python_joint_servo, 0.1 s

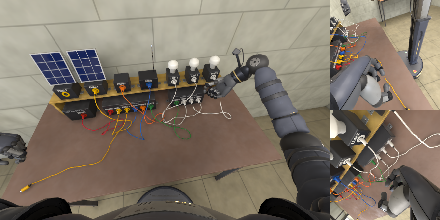R joints 45 37 -26 83 86 -95 97, 565 -181 231, -17 95 -26, 28 -20 -94, 7, tips 18 31 106, 18 63 108, 6 44 74, -10 41 66, -21 39 59. L joints -35 71 38 84 110 -112 -81, 247 538 180, -40 -5 -92, -19 98 3, 11, tips 17 -28 107, 18 -66 108, 6 -44 74, -10 -41 66, -22 -39 60. Torso joints 772. Base. Head 0 53. Camera 125 0 656, 61 0 -80, 0 -100 0
right.servo_j([0.778, 0.652, -0.451, 1.444, 1.494, -1.660, 1.697])
right.gripper.move(0.007)
right.move_thumb(0.018, 0.031, 0.106)
right.move_index(0.018, 0.063, 0.108)
right.move_middle(0.006, 0.044, 0.074)
right.move_ring(-0.010, 0.041, 0.066)
right.move_little(-0.021, 0.039, 0.059)
left.servo_j([-0.608, 1.235, 0.655, 1.460, 1.922, -1.955, -1.418])
left.gripper.move(0.011)
left.move_thumb(0.017, -0.028, 0.107)
left.move_index(0.018, -0.066, 0.108)
left.move_middle(0.006, -0.044, 0.074)
left.move_ring(-0.010, -0.041, 0.066)
left.move_little(-0.022, -0.039, 0.060)
torso.move(0.772)
base.move(0.000, 0.000, 0.000)
head.move(0.000, 0.920)

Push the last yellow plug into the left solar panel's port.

right.servo_j([0.779, 0.652, -0.452, 1.442, 1.493, -1.660, 1.696])
right.move_middle(0.006, 0.044, 0.075)
left.servo_j([-0.598, 1.284, 0.567, 1.416, 1.893, -1.996, -1.609])
left.gripper.move(0.012)
left.move_thumb(0.018, -0.028, 0.107)
left.move_middle(0.006, -0.044, 0.073)
left.move_ring(-0.010, -0.041, 0.065)
left.move_little(-0.021, -0.039, 0.060)
